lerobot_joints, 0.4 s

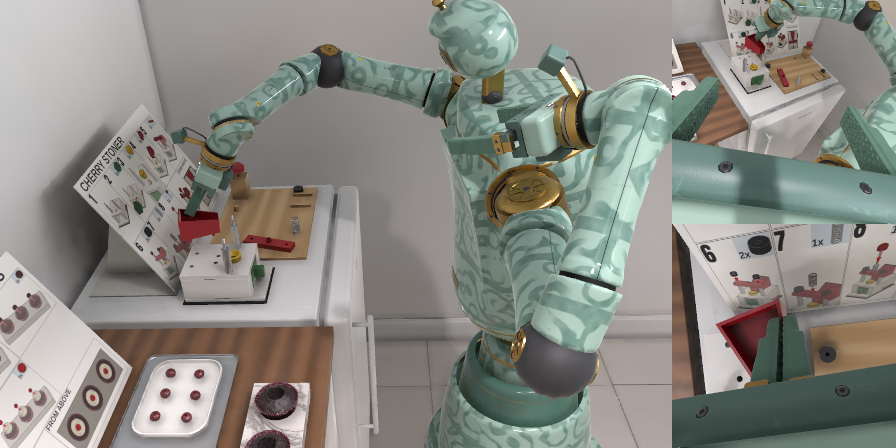R joints 119 17 -109 74 -120 76 41, 691 -99 155, 53 -1 -85, -2 -100 0, 2. L joints 83 75 36 130 -84 123 -3, 189 285 454, 66 -68 -33, -72 -70 1, 110. Torso joints 254. Base. Camera 404 1105 831, -1 -85 -53, -100 5 -7
{"right_j1.pos": 118.6, "right_j2.pos": 17.3, "right_j3.pos": -109.1, "right_j4.pos": 74.3, "right_j5.pos": -120.0, "right_j6.pos": 76.3, "right_j7.pos": 41.0, "right_grip.pos": 2, "left_j1.pos": 83.5, "left_j2.pos": 74.6, "left_j3.pos": 35.8, "left_j4.pos": 130.4, "left_j5.pos": -84.0, "left_j6.pos": 123.2, "left_j7.pos": -2.8, "left_grip.pos": 100, "t1.pos": 254.0, "forward.pos": 0.0, "left.pos": 0.0, "turn_left.pos": 0.0}

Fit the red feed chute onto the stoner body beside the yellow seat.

{"right_j1.pos": 118.8, "right_j2.pos": 9.0, "right_j3.pos": -111.5, "right_j4.pos": 71.2, "right_j5.pos": -123.9, "right_j6.pos": 84.6, "right_j7.pos": 56.2, "right_grip.pos": 0, "left_j1.pos": 83.5, "left_j2.pos": 74.6, "left_j3.pos": 35.7, "left_j4.pos": 130.4, "left_j5.pos": -83.9, "left_j6.pos": 123.0, "left_j7.pos": -2.7, "left_grip.pos": 100, "t1.pos": 254.0, "forward.pos": 0.2, "left.pos": -0.1, "turn_left.pos": 0.0}
